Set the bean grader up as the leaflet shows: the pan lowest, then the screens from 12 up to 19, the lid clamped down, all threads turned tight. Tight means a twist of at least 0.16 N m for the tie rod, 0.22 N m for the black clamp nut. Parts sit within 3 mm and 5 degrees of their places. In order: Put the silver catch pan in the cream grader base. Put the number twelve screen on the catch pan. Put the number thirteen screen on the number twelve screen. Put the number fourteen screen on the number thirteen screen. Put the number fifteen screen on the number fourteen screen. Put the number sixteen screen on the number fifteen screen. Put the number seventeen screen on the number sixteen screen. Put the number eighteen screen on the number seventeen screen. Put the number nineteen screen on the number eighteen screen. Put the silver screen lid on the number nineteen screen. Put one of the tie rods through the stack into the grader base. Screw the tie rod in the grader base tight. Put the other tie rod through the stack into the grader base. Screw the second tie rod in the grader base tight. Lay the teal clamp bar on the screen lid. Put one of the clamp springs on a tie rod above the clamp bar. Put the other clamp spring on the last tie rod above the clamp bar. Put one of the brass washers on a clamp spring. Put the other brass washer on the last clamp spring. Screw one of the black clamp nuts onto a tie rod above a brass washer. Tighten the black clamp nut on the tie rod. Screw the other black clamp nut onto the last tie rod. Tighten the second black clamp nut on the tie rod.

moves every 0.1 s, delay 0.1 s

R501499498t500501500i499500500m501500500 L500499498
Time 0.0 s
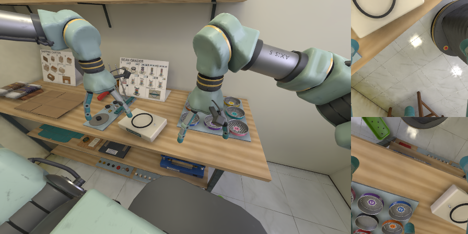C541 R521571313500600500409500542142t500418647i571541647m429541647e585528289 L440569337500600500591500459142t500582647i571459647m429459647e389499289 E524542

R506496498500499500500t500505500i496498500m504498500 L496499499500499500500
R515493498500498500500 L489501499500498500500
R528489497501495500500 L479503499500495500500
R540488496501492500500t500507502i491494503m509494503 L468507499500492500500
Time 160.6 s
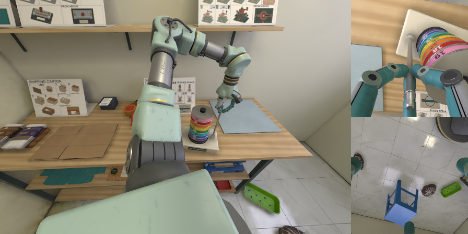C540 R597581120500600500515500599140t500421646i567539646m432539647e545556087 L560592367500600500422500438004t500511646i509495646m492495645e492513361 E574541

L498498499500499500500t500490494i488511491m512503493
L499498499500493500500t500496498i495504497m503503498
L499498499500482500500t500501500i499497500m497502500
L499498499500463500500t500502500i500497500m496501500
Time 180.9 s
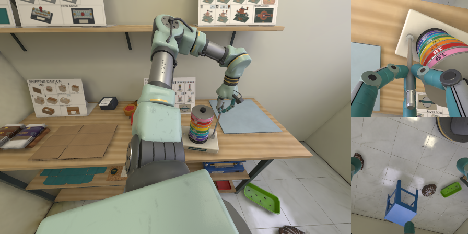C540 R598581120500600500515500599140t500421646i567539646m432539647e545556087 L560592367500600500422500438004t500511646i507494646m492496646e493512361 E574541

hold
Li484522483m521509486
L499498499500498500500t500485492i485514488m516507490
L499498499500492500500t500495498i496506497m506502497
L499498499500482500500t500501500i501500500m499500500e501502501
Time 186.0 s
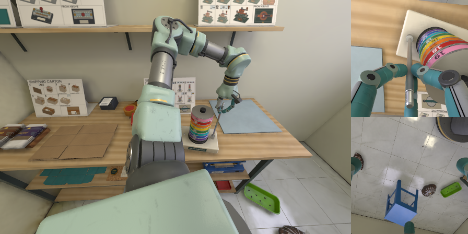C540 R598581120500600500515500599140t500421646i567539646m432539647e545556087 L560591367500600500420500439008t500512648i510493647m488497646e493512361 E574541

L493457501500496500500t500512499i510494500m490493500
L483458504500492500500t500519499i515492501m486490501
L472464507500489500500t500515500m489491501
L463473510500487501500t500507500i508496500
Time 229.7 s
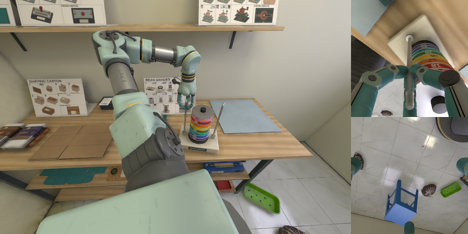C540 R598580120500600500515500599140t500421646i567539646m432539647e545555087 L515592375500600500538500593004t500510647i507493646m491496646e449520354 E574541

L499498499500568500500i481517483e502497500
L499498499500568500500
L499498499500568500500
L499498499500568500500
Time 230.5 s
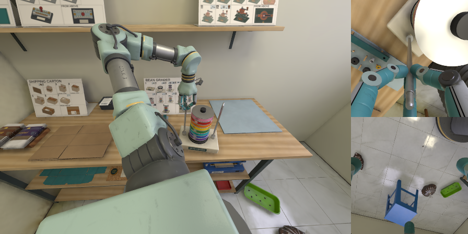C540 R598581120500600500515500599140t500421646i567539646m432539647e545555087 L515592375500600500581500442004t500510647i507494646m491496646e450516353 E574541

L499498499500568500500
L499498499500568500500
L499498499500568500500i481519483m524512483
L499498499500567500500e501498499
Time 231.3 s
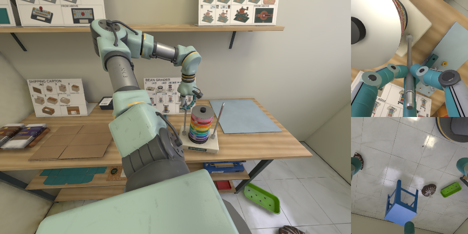C540 R598580120500600500515500599140t500421646i567539646m432539647e545555087 L515592375500600500447500415004t500510647i507494646m491496646e451514352 E574541

Lt499486493i489517489
Lt499485492
Lt499488494i490512492m514506492
L499497499t500496498i496504498m505502498
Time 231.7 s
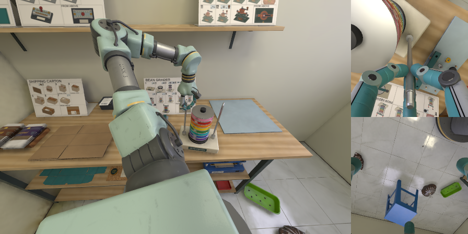C540 R598580120500600500515500599140t500421646i567539646m432539647e545555087 L515592375500600500442500418004t500511647i509495646m491495646e451514352 E574541

L499495499t500501500i500499500m499500500
L499487499t500502500i501499500m498499500
L499477499t500503499i502499499m497499499
L497466500500497500500t500504499i503498499m497499499
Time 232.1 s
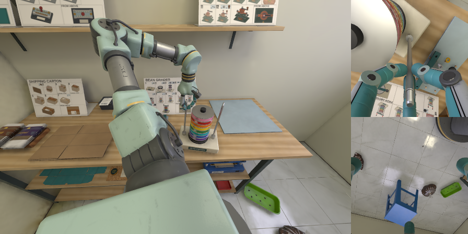C540 R598580120500600500515500599140t500421646i567539646m432539647e545555087 L515589375500600500442500418009t500513647i510493647m489494647e451512351 E574541

L494459503500494500500t500511499i511494499m490495499
L484460512500486500500t500518500i517491500m484490500
L473468521500478500500t500519500i518490500m483489500
L461484530500470500500
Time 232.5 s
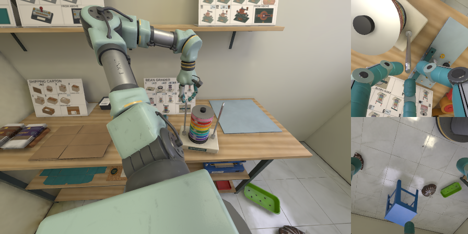C540 R598581120500600500515500599140t500421646i567539646m432539647e545555088 L512576378500600500452500412035t500527647i521487646m478488646e449505346 E574541

L455502535500464500500e485505494
L456521535500460500500
L461536531500458500500
L468547525500456500500
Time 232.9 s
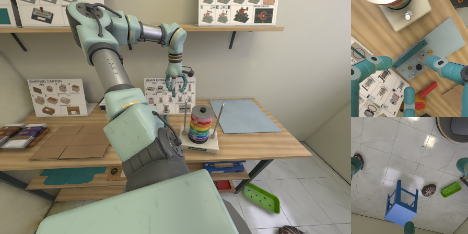C540 R598581120500600500515500599140t500421646i567539646m432539647e545555088 L497578390500600500495500400055t500536646i531482646m469482646e444509345 E574541

L473553521501454500500
L477557518501453501500
L480559515500452501500
L483561513500452500500
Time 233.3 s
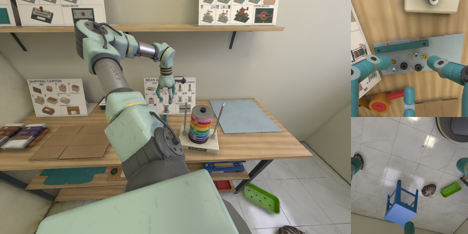C540 R598580120500600500515500599140t500421646i567539646m432539647e545555087 L488598397500600500551500414056t500536646i531482646m469482646e442519349 E574541

L484562512501453500500e501533515
L486562511501456500500
L487561510501459500500
L489557509501464500500
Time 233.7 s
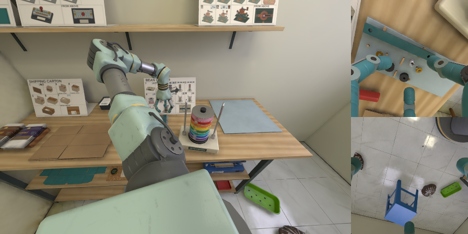C540 R598580120500600500515500599140t500421646i567539646m432539647e545555087 L483618402500600500587500450056t500536646i531482646m469482646e443528354 E574541

L490551507501469500500
L492542505500477500500
L494534504500483500500
L496524502
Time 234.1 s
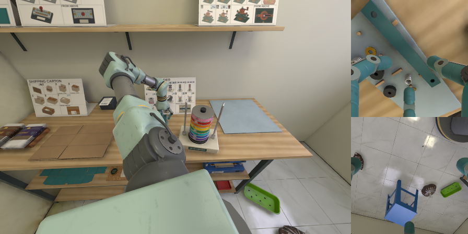C540 R598580120500600500515500599140t500421646i567539646m432539647e545555087 L479640405500600499600500491056t500536646i531482646m469482646e448539359 E574541

L498517500501495500500
hold
L500503499
hold
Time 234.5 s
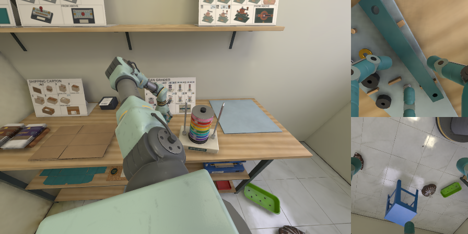C540 R598580120500600500515500599140t500421646i567539646m432539647e545555087 L479646405500600500600500498056t500536646i531482646m469482646e449541360 E574541

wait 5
L499499500
hold
hold
hold
L499502500500499500500
L498506501500497500500
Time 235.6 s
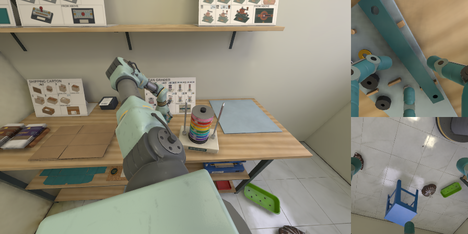C540 R598580120500600500515500599140t500421646i567539646m432539647e545555087 L479646405500600500600500498056t500536646i531482646m469482646e449542361 E574541

L497513501500497500500
L498516501
L498516500500499500500
L499511500
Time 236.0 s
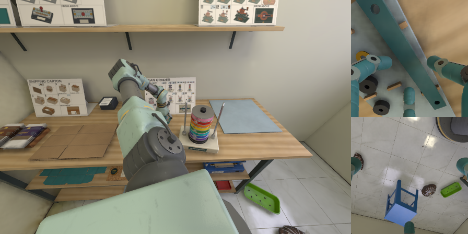C540 R598580120500600500515500599140t500421646i567539646m432539647e545555087 L478650406500600500600500501056t500536646i531482646m469482646e451544362 E574541

L499506499
hold
hold
hold
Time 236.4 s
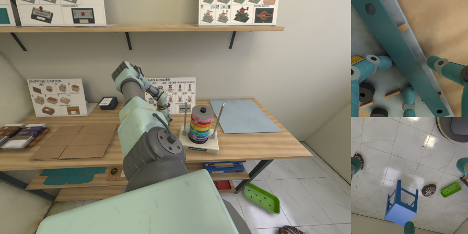C540 R598580120500600500515500599140t500421646i567539646m432539647e545555087 L478654406500600500600500501056t500536646i531482646m469482646e453546363 E574541

hold
Lt500492500i494504500m506504500
Lt500488500i491506500m510506500
Lt500488500i491506500
Lt500499500i499501500m501501500
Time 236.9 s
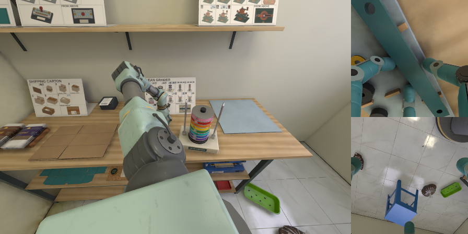C540 R598580120500600500515500599140t500421646i567539646m432539647e545555087 L478654406500600500600500501038t500526647i524486646m477486646e453545363 E574541

Lt500497498i496502498m504503498
Lt500493497i492505497m507505497
L499494500t500492497i490506496m509506496
L499486500t500491497m508505497e491496495
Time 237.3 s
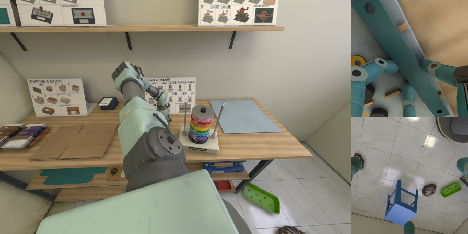C540 R598580120500600500515500599140t500421646i567539646m432539647e545555087 L478654406500600500600500501033t500526646i520487645m480487645e453545363 E574541

L499477498500499500500t500490497i495505498m506505498e489491494
L501472495500498500500i498505499m504505499
L503465490500495500500i498506499m502506499
L507458483500491500500
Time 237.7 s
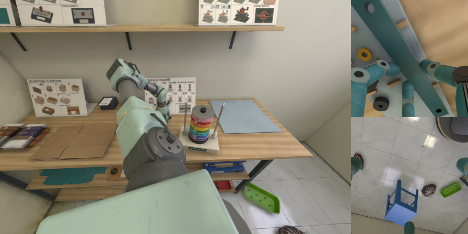C540 R598580120500600500515500599140t500421646i567539646m432539647e545555087 L479645405500600500600500504029t500525646i517488645m483487645e448541360 E574541

L510450477500487500500i498507498m502507497
L513445472500484500500
L515441469500481500500m501508498e483467479
L516439467500478499500
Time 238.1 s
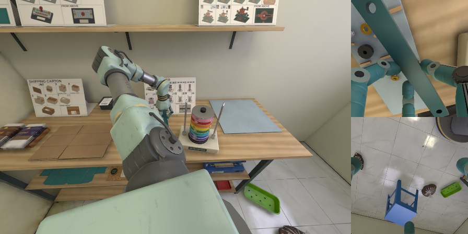C540 R598580120500600500515500599140t500421646i567539646m432539647e545555087 L483626396499600500597500523029t500526647i518488645m483488644e442528353 E574541

L517437466500476499500
L517437466499474500500t500491497i495504498m505504498
L518439467499474500500
L519442469499474500500
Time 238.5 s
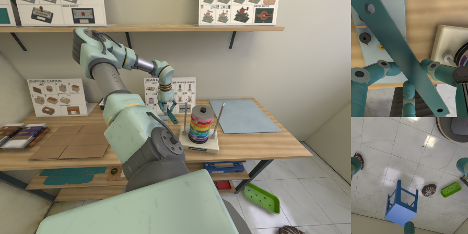C540 R598580120500600500515500599140t500421646i567539646m432539647e546555087 L490603384500600501585500552028t500526647i516488644m483488645e438516345 E574541

L520445472499475499500e499477485
L521447474499476499500i498506498m504506497e502480488
L522451476499478499500
L524455478500480500500
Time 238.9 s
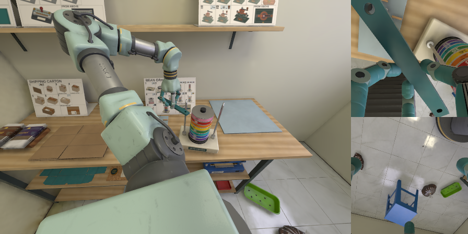C540 R598581120500600500515500599140t500421646i567539646m432539647e545555088 L496586375500600501568500573027t500526647i516488644m484488644e438510341 E574541

L528460481499481500500i497504498m503505498
L531465484499482500500
L535472487499483499500
L538478490500484499500
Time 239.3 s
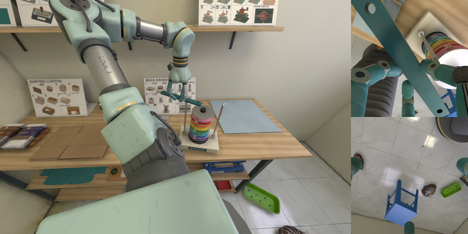C540 R598581120500600500515500599140t500421646i567539646m432539647e545555088 L507572368499600500549500587027t500526647i516488644m485488644e443503340 E574541

L541485493500485499500
L544491494500486500500
L544498496500487500500
L542503498500489499500
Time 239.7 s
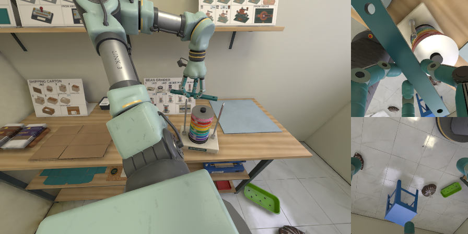C540 R598581120500600500515500599140t500421646i567539646m432539647e545555087 L525568365499600500530500596027t500526647i515488644m485488644e458499346 E574541

L535509499500490499500
L527514499500492499500
L517516500500494499500
L509516500500496499500
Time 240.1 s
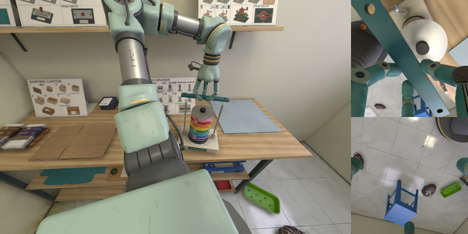C540 R598581120500600500515500599140t500421646i567539646m432539647e545556087 L536572365499600500519500598027t500526647i515488644m485488644e468500351 E574541

L502512500
hold
hold
hold
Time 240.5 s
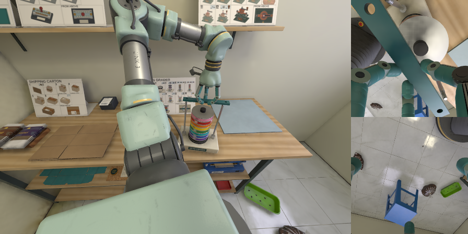C540 R598581120500600500515500599140t500421646i567539646m432539647e545556087 L537576365500600500517500599027t500526647i515488644m485488644e469502352 E574541

L499499502
L500499504
L499500508
L499500510
L499501510
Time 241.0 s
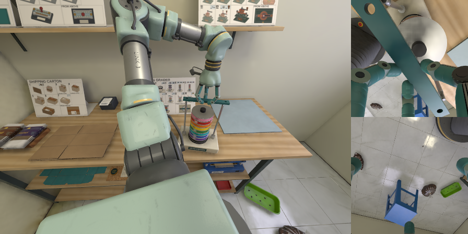C540 R598581120500600500515500599140t500421646i567539646m432539647e545556087 L537576367500600500517500598027t500526647i515488644m485488644e470502353 E574541

L499501508
L499502505
L499503502
L499504500
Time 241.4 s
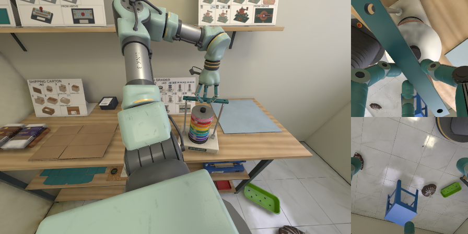C540 R598581120500600500515500599140t500421646i567539646m432539647e545556087 L537577369500600500517500598027t500526647i515488644m485488644e470503353 E574541

L499504499
hold
hold
hold
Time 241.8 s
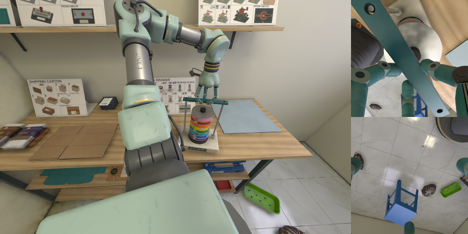C540 R598581120500600500515500599140t500421646i567539646m433539647e545556087 L537579369500600500517500598027t500526647i515488644m485488644e470504354 E574541

L499502498505500499500
L499505496510500498500
L499507495513500498500
L499506495513500498500
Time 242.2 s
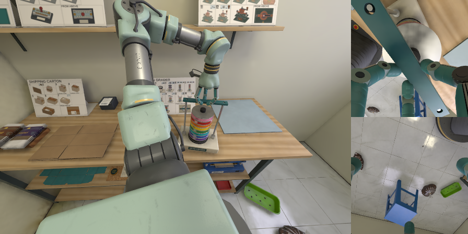C540 R598581120500600500515500599140t500421646i567539646m432539647e545556087 L537581369501600508517492598027t500526647i515488644m485488644e469503353 E574541

L499504496
L498502497504500499500
L498501498
L497501499
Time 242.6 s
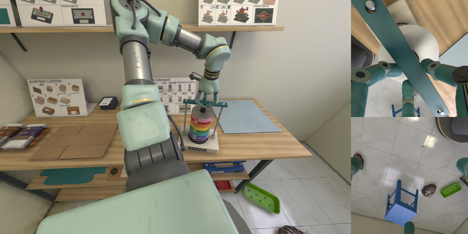C540 R598581120500600500515500599140t500421646i567539646m432539647e545556087 L537582368503598517517482597026t500526647i515489643m485489643e469502352 E574541

hold
L497501499499500500500
L497501500496500501500
L498500501492500502500
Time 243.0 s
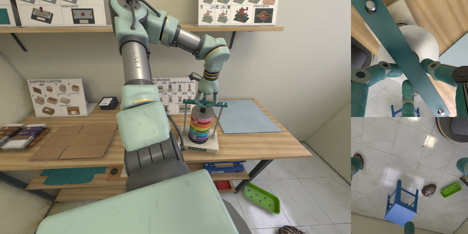C540 R598581120500600500515500599140t500421646i567539646m432539647e545556087 L537582369503598518517482597026t500526647i514489643m486489643e468502352 E574541

L499501502490500502500
L499501503489500502500
L499502503491500501500
L499502502494500501500
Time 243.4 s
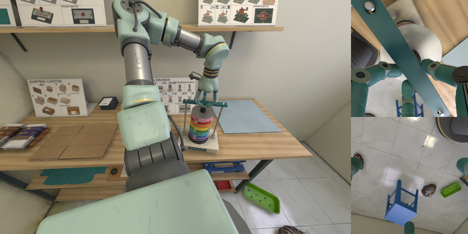C540 R598581120500600500515500599140t500421646i567539646m432539647e545556088 L537582369501600506517494598026t500526647i514488643m486489643e470505354 E574541

hold
hold
hold
L499500501499500500500i498506499
L498499501
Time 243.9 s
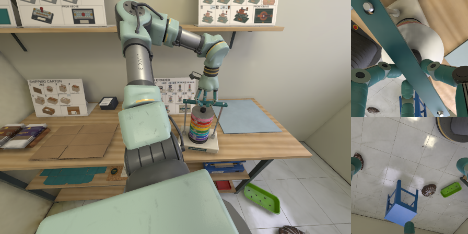C540 R598581120500600500515500599140t500421646i567539646m432539647e545556088 L537582369500600503517497598026t500525647i514488643m486488643e470505355 E574541

L498498500
L498497500
L499497500
hold
